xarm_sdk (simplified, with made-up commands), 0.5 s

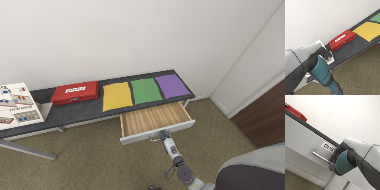R 371 -231 708, 64 0 -77, 77 0 64, 6, tips 22 48 153, 30 74 154, 6 75 154. L 422 550 1114, 0 0 -100, -100 0 0, 119, tips 21 13 152, 30 -130 154, 6 -130 154. Base. Head -14 48. Camera 166 -19 1487, 65 -16 -74, -24 -97 0
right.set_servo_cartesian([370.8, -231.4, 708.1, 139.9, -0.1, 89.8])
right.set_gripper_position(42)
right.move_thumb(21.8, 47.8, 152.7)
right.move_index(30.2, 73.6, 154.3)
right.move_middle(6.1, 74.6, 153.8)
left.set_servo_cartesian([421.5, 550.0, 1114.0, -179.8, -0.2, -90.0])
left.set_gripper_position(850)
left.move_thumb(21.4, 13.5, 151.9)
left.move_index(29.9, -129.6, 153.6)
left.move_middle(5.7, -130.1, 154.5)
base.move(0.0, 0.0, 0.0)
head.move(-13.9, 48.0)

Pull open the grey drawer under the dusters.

right.set_servo_cartesian([361.9, -230.6, 709.0, 140.0, 0.0, 89.8])
right.set_gripper_position(0)
right.move_thumb(25.6, 78.0, 139.6)
right.move_index(29.3, 53.0, 146.2)
right.move_middle(6.5, 64.9, 149.6)
left.set_servo_cartesian([421.2, 550.3, 1113.9, -179.8, -0.2, -90.0])
base.move(0.1, 0.2, 0.0)
